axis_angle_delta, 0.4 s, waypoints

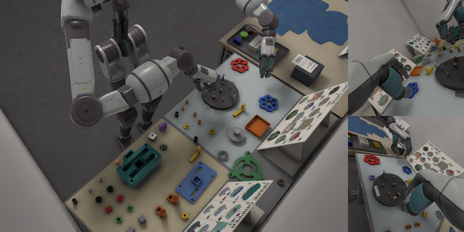R 464 104 965, 3 4 -100, 69 72 5, 13, tips 22 35 153, 23 81 155, 9 55 92. L 569 389 969, 35 -32 -88, -66 58 -48, 30, tips 21 -33 153, 30 -83 155, 6 -83 155. Base. Camera 1111 -699 2249, -41 38 -83, 65 76 3

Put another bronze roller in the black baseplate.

right position: -3.5 -6.0 -2.0; rotation: -0.02 0.00 -1.00 15.9; gripper: 1.3; thumb: 0.0 0.1 0.0; index: 0.0 0.0 0.0; middle: 0.0 0.0 0.0
left position: 0.0 0.0 0.0; rotation: 0.87 0.44 0.21 0.1; gripper: 3.0; thumb: 0.0 0.1 0.0; index: 0.0 0.0 0.0; middle: 0.0 0.0 0.0
base: 0.0 0.0 0.0
